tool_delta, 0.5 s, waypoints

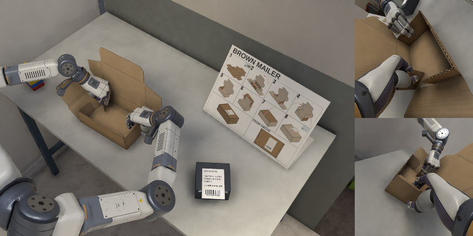R -153 1166 863, -21 96 18, -82 -27 50, 35, tips 15 22 125, 24 72 126, 6 71 126, -10 40 63, -21 39 59. L -300 1174 1005, 9 98 19, -92 1 39, 0, tips 18 -45 123, 16 -56 125, 7 -46 60, -10 -43 56, -22 -42 50. Base. Camera 1219, 0 79 62, 100 0 0

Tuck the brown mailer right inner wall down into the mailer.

R499498499502505502502t500499500i500501500m500501500r500500509l500500499 L504500518499504501500t502473487i506529485m500501503r500500500l500500500
